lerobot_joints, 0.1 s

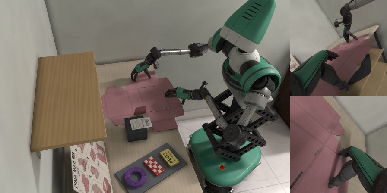R joints 33 44 -16 99 33 -76 17, 574 -340 17, -5 -10 -99, 100 -1 -5, 96, tips 15 -12 123, 21 97 126, 4 106 125, -13 107 122, -28 104 102. L joints 56 37 -86 128 -9 -57 74, 410 -81 35, 34 -34 -88, -75 46 -47, 96, tips 15 12 123, 22 -106 124, 4 -106 125, -13 -107 122, -28 -104 102. Torso joints 199. Base. Camera 885 1207 1285, -16 -72 -67, -98 21 0
{"right_j1.pos": 32.7, "right_j2.pos": 43.7, "right_j3.pos": -16.4, "right_j4.pos": 98.9, "right_j5.pos": 33.0, "right_j6.pos": -75.9, "right_j7.pos": 17.2, "right_grip.pos": 100, "right_thumb_x.pos": 14.7, "right_thumb_y.pos": -12.1, "right_thumb_z.pos": 123.0, "right_index_x.pos": 20.7, "right_index_y.pos": 96.9, "right_index_z.pos": 126.4, "right_middle_x.pos": 3.8, "right_middle_y.pos": 106.4, "right_middle_z.pos": 125.2, "right_ring_x.pos": -12.5, "right_ring_y.pos": 106.7, "right_ring_z.pos": 121.6, "right_little_x.pos": -28.1, "right_little_y.pos": 104.4, "right_little_z.pos": 102.2, "left_j1.pos": 55.9, "left_j2.pos": 37.0, "left_j3.pos": -85.6, "left_j4.pos": 127.7, "left_j5.pos": -9.3, "left_j6.pos": -56.7, "left_j7.pos": 74.3, "left_grip.pos": 100, "left_thumb_x.pos": 15.3, "left_thumb_y.pos": 12.3, "left_thumb_z.pos": 122.9, "left_index_x.pos": 21.5, "left_index_y.pos": -105.7, "left_index_z.pos": 124.2, "left_middle_x.pos": 3.7, "left_middle_y.pos": -106.2, "left_middle_z.pos": 124.9, "left_ring_x.pos": -12.5, "left_ring_y.pos": -106.9, "left_ring_z.pos": 121.6, "left_little_x.pos": -28.1, "left_little_y.pos": -104.4, "left_little_z.pos": 102.2, "t1.pos": 198.6, "forward.pos": 0.0, "left.pos": 0.0, "turn_left.pos": 0.0}

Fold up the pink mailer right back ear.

{"right_j1.pos": 32.9, "right_j2.pos": 43.6, "right_j3.pos": -16.7, "right_j4.pos": 98.5, "right_j5.pos": 33.4, "right_j6.pos": -76.2, "right_j7.pos": 16.8, "right_grip.pos": 100, "right_thumb_x.pos": 14.6, "right_thumb_y.pos": -11.7, "right_thumb_z.pos": 123.4, "right_index_x.pos": 21.7, "right_index_y.pos": 93.9, "right_index_z.pos": 127.4, "right_middle_x.pos": 3.6, "right_middle_y.pos": 106.9, "right_middle_z.pos": 125.2, "right_ring_x.pos": -12.6, "right_ring_y.pos": 106.7, "right_ring_z.pos": 121.6, "right_little_x.pos": -28.2, "right_little_y.pos": 104.3, "right_little_z.pos": 102.2, "left_j1.pos": 56.8, "left_j2.pos": 36.8, "left_j3.pos": -84.7, "left_j4.pos": 125.4, "left_j5.pos": -7.5, "left_j6.pos": -54.4, "left_j7.pos": 73.8, "left_grip.pos": 100, "left_thumb_x.pos": 15.3, "left_thumb_y.pos": 12.5, "left_thumb_z.pos": 123.3, "left_index_x.pos": 21.6, "left_index_y.pos": -105.8, "left_index_z.pos": 124.2, "left_middle_x.pos": 3.8, "left_middle_y.pos": -105.7, "left_middle_z.pos": 124.9, "left_ring_x.pos": -12.6, "left_ring_y.pos": -106.9, "left_ring_z.pos": 121.5, "left_little_x.pos": -28.1, "left_little_y.pos": -104.4, "left_little_z.pos": 102.2, "t1.pos": 198.5, "forward.pos": 0.1, "left.pos": -0.1, "turn_left.pos": 0.0}
